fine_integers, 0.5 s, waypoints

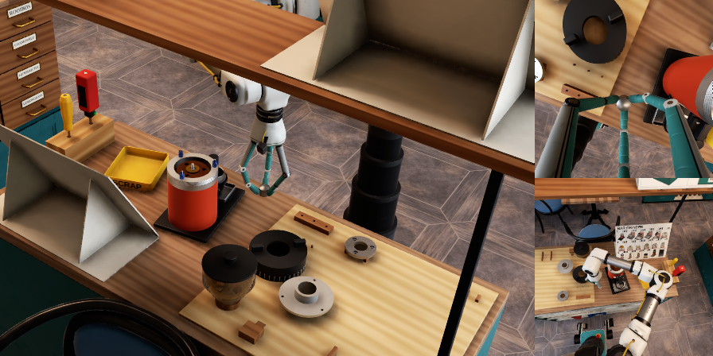R 445 -114 946, 0 0 -100, -10 -99 0, 19, tips 0 -16 198, 13 8 199, -13 8 198. Base. Camera 1653 625 1991, -70 -42 -58, -55 83 6
44492,-11413,94640,-31365,1612,31,1873,0,-1636,19809,1346,844,19870,-1282,788,19819,0,0,0

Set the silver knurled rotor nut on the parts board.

44223,-11072,87881,-31303,2431,47,422,0,94,19209,-964,-679,18784,842,-665,18818,0,9,1
